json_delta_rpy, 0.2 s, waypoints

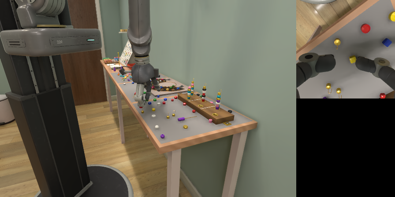R 320 217 853, -2 11 -99, -22 97 11, 29, tips 0 -27 158, 30 123 159, 0 25 160, -30 120 161. Base. Camera 693 -368 1138, -49 79 -36, 86 51 -3

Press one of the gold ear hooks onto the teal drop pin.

{"arm": {"position": {"x": -8.4, "y": -11.0, "z": -11.1}, "rotation": {"roll": -0.5, "pitch": 0.1, "yaw": -2.5}, "thumb": {"thumb_x": 0.0, "thumb_y": -0.6, "thumb_z": 0.1}, "index": {"index_x": 0.0, "index_y": 1.9, "index_z": -2.0}, "middle": {"middle_x": 0.0, "middle_y": 0.1, "middle_z": -0.1}, "ring": {"ring_x": 0.0, "ring_y": 4.0, "ring_z": -4.0}}}
